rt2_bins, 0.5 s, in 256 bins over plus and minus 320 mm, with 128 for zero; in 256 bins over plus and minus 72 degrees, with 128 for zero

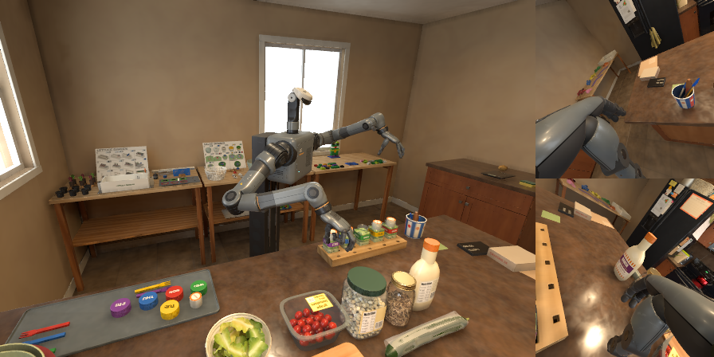R 439 -398 159, 2 1 -100, 100 -7 2, 63, tips 17 7 124, 27 86 125, 6 86 124, -13 40 67. L 513 382 359, 1 -1 -100, -100 0 -1, 96, tips 17 13 122, 29 -106 123, 6 -107 125, -18 -107 121. Base. Camera 626 -1273 701, -47 82 -32, 87 50 1

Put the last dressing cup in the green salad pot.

0 93 82 125 129 128 81 89 128 128 128 128 128 128 128 128 128 128 128 128 128 128 128 128 128 128 0 128 128 128 128 128 128 128 128 128 128 128 128 128 128 128
